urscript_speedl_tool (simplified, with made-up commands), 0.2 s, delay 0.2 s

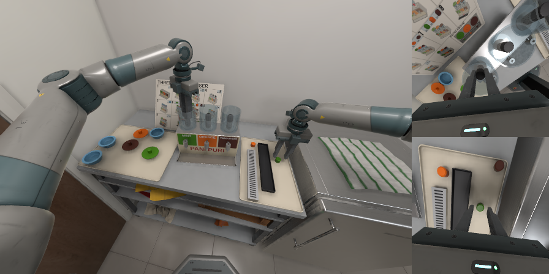R 373 531 446, 0 100 0, 98 0 -20, 41. L -89 358 548, 0 100 0, 71 0 -71, 25. Base. Head 2 42. Camera 581, 0 67 74, 100 0 0

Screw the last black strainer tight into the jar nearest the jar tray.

right: speedl(in_tool([0.000, 0.000, 0.000, 0.00, 0.00, 0.00]), a=5)
right: rq_move(174)
left: speedl(in_tool([0.000, 0.000, 0.000, 0.01, 0.01, -0.08]), a=5)
left: rq_move(176)
set_base([0.000, 0.000, 0.00])
set_head([0.00, 0.00])
